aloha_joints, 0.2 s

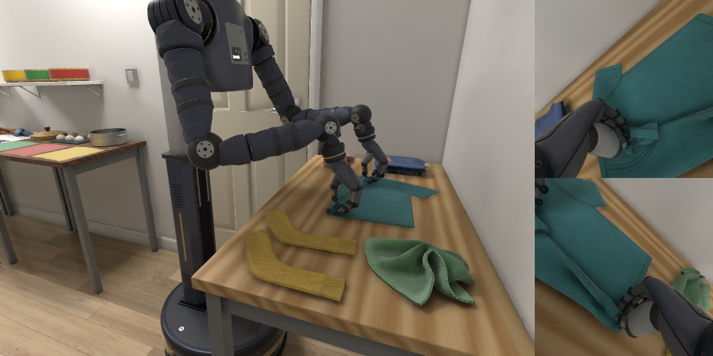R joints 14 13 -33 96 8 -84 34, 469 -110 826, -29 0 -96, 96 -1 -29, 4, tips 16 39 123, 21 58 125, 4 59 125, -12 58 122, -28 60 109. L joints 21 14 -28 85 13 -80 26, 529 151 826, -29 0 -96, -96 0 29, 2, tips 15 -41 123, 21 -58 126, 4 -58 125, -12 -58 122, -27 -61 109. Torso joints 812. Base. Camera 569 -894 1172, -35 88 -32, 93 37 -2
[0.371, 0.238, -0.482, 1.485, 0.225, -1.397, 0.448, 0.02, 0.015, -0.041, 0.123, 0.021, -0.058, 0.126, 0.004, -0.058, 0.125, -0.012, -0.058, 0.122, -0.027, -0.061, 0.109, 0.249, 0.232, -0.571, 1.680, 0.133, -1.473, 0.588, 0.05, 0.016, 0.039, 0.123, 0.021, 0.058, 0.125, 0.004, 0.059, 0.125, -0.012, 0.058, 0.122, -0.028, 0.060, 0.109, 0.812, 0.000, 0.000, 0.000]

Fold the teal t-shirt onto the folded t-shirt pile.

[0.357, 0.244, -0.483, 1.504, 0.209, -1.367, 0.457, 0.17, 0.015, -0.032, 0.125, 0.021, -0.060, 0.126, 0.004, -0.061, 0.126, -0.012, -0.060, 0.122, -0.027, -0.063, 0.109, 0.234, 0.240, -0.576, 1.696, 0.109, -1.442, 0.598, 0.18, 0.015, 0.031, 0.124, 0.021, 0.062, 0.125, 0.004, 0.062, 0.125, -0.012, 0.061, 0.122, -0.027, 0.064, 0.109, 0.812, 0.000, 0.000, 0.001]
